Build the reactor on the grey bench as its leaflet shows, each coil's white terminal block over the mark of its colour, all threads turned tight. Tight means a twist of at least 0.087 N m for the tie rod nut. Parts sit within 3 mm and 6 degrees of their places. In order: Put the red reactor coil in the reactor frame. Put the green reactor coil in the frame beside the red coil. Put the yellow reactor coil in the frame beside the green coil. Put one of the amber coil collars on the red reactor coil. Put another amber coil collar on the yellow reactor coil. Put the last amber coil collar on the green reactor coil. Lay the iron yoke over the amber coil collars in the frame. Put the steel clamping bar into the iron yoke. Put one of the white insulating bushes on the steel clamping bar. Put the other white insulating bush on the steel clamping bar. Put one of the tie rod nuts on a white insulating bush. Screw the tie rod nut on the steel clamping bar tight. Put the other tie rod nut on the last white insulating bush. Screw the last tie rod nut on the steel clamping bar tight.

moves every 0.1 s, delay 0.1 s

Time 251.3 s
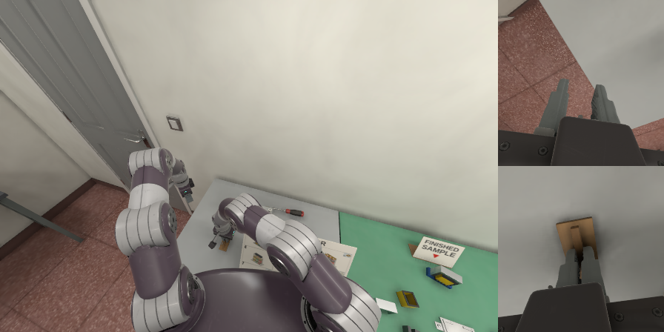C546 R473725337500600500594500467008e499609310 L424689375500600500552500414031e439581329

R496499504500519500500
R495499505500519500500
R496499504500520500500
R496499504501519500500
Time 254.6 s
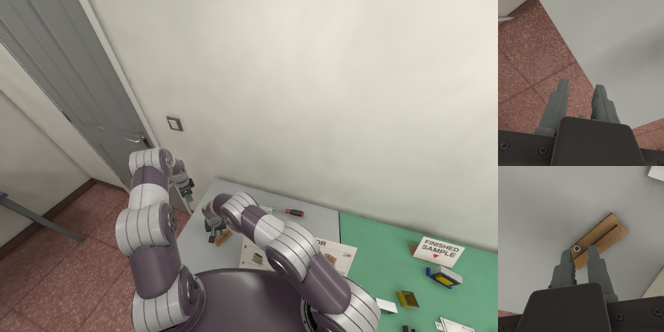C546 R464716341500600500597500522019e497606310 L424689375500600500552500414031e439581329

R498500498501481500500
R497501498501482500500
R497501498500482500500
R497502498500484500500
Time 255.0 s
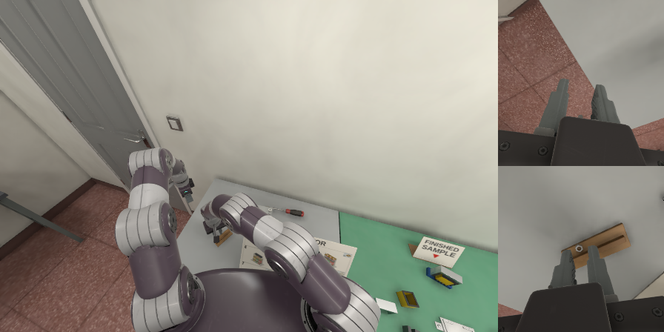C546 R462716341500600500588500548019e497607309 L424689375500600500552500414031e439581329

R498501498500488500500
R499500498500493500500
hold
R501499499
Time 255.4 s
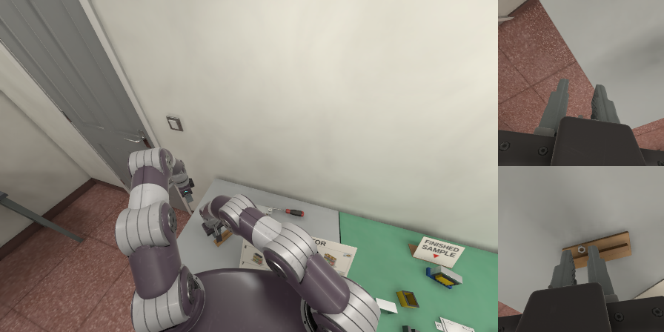C546 R461717341500600500579500561019e496608309 L424689375500600500552500414031e439581329

hold
R501501499
R501509499
R501517499
R501519499
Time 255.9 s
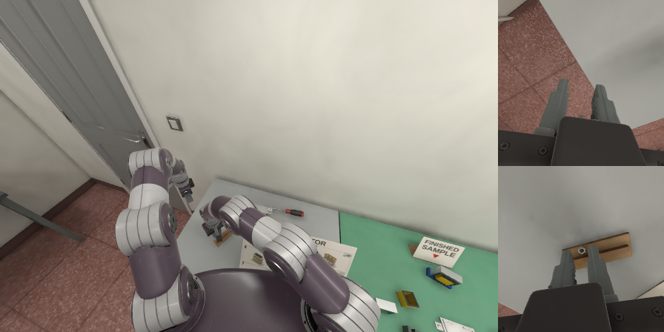C546 R462719341500600500580500561019e496612309 L424689375500600500552500414031e439581329

R500516499
R501510499
R501504499
hold
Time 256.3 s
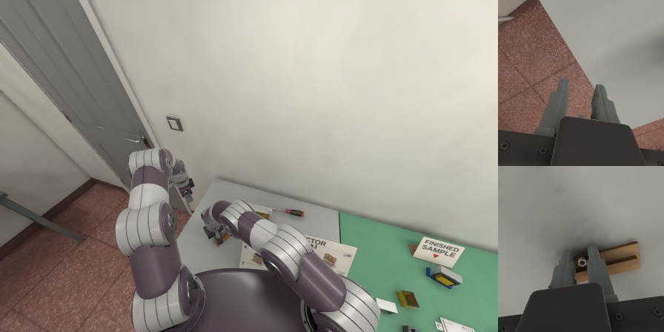C546 R462726341500600500580500561019e495616309 L424689375500600500552500414031e439581328

hold
R501499499500500500481
hold
hold
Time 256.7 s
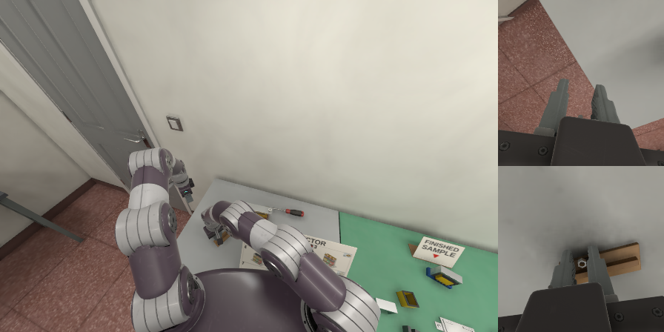C546 R462726341500600500580500561010e495616309 L424689375500600500552500414031e439581329

hold
hold
hold
R501489499
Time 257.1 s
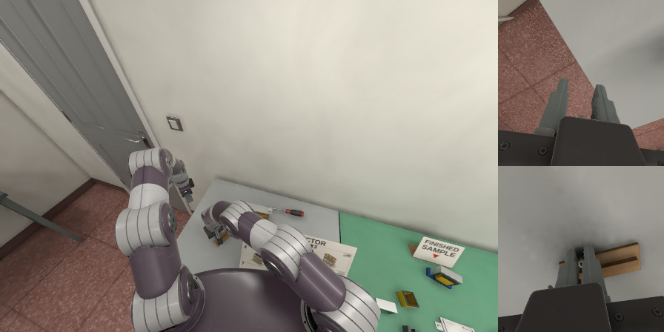C546 R462726341500600500580500561009e495616309 L424689375500600500552500414031e439581329

R502478500501498500500
R505472506500492500500
R509472512500486500500
R512473517500482500500
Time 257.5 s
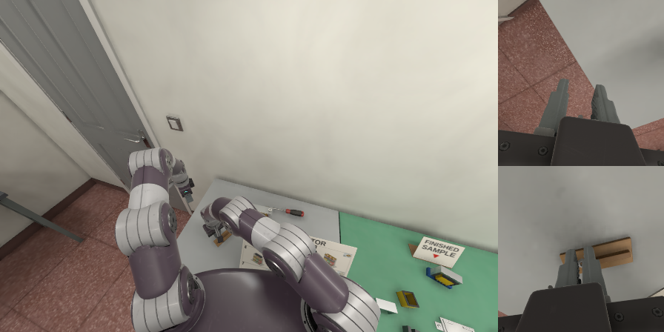C546 R462719342500600501577500564009e496610309 L424689375500600500552500414031e439581329

R514476517500481500500
R517478515500481499500
R520478513500482499500
R525477512500482500500
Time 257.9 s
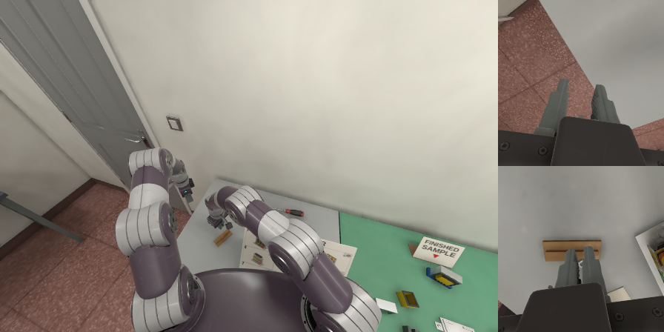C546 R469708349500600500554500584009e502600313 L424689375500600500552500414031e439581328

R528478510500481500500
R531478509500481499500
R534479508500481499500
R536479507500482499500
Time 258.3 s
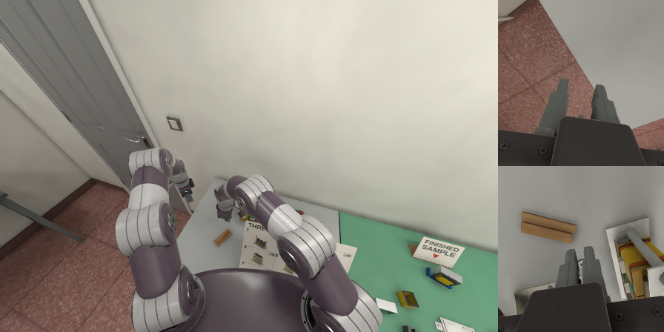C546 R478700354499600500533500594009e508592315 L424689375500600500552500414031e438581329

R537479506500482499500
R538480505500481499500
R538480504500481500500
R538482502500481500500
